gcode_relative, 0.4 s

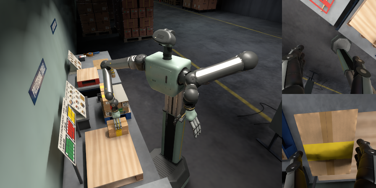R 317 -355 211, 0 0 -100, 50 86 1, 126, tips 0 -81 142, 23 79 144, 0 79 144, -23 79 144. L 332 353 610, 0 0 -100, 0 -100 0, 126, tips 0 76 145, 23 -74 147, 0 -74 147, -23 -74 147. Base. Camera 1063 703 1364, -60 -58 -55, -68 73 -3

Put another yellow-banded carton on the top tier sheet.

T1 G91 G1 X-0.1 Y0.0 Z-8.1 A0.0 B0.1 C0.0 S126.1
